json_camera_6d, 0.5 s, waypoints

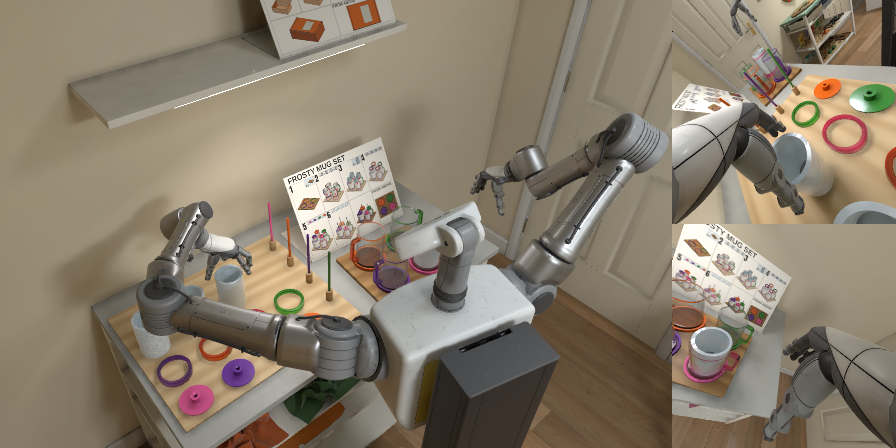R 462 -71 1719, -1 77 64, -42 -59 69, 104, tips 9 -10 133, 25 112 135, 7 113 135, -11 113 131. L -318 146 1658, -1 76 65, -94 21 -27, 102, tips 9 8 134, 26 -110 136, 7 -110 135, -11 -44 71. Base. Camera 1320, 1 -76 -64
{"right": {"position": [0.462, -0.071, 1.719], "rotation": [-0.907, 0.266, -0.328, -0.422, -0.585, 0.693], "gripper": 0.104, "thumb": [0.009, -0.010, 0.133], "index": [0.025, 0.112, 0.135], "middle": [0.007, 0.113, 0.135], "ring": [-0.011, 0.113, 0.131]}, "left": {"position": [-0.318, 0.146, 1.658], "rotation": [0.344, 0.609, -0.715, -0.939, 0.215, -0.269], "gripper": 0.102, "thumb": [0.009, 0.008, 0.134], "index": [0.026, -0.110, 0.136], "middle": [0.007, -0.110, 0.135], "ring": [-0.011, -0.044, 0.071]}, "base": [0.000, 0.000, 0.000]}

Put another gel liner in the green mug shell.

{"right": {"position": [0.462, -0.071, 1.720], "rotation": [-0.907, 0.265, -0.328, -0.422, -0.585, 0.693], "gripper": 0.104, "thumb": [0.009, -0.010, 0.133], "index": [0.025, 0.112, 0.135], "middle": [0.007, 0.113, 0.135], "ring": [-0.011, 0.113, 0.131]}, "left": {"position": [-0.318, 0.147, 1.660], "rotation": [0.344, 0.608, -0.715, -0.939, 0.216, -0.268], "gripper": 0.092, "thumb": [0.010, 0.001, 0.134], "index": [0.026, -0.106, 0.136], "middle": [0.007, -0.104, 0.135], "ring": [-0.011, -0.044, 0.071]}, "base": [0.000, 0.000, 0.000]}
